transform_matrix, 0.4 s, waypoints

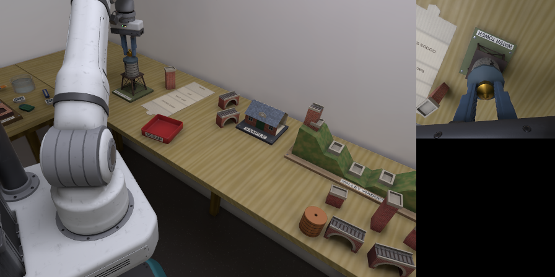R 381 598 976, -1 -1 -100, -73 68 0, 23. Base. Camera 24 -453 1430, 46 63 -63, 83 -55 6
matrix: -0.681 -0.733 -0.007 0.381 -0.733 0.681 -0.013 0.598 0.014 -0.004 -1.000 0.976; gripper: 0.023
base: 0.000 0.000 0.000

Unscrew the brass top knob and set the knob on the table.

matrix: -0.665 -0.747 -0.007 0.382 -0.747 0.665 -0.013 0.599 0.014 -0.003 -1.000 0.977; gripper: 0.038
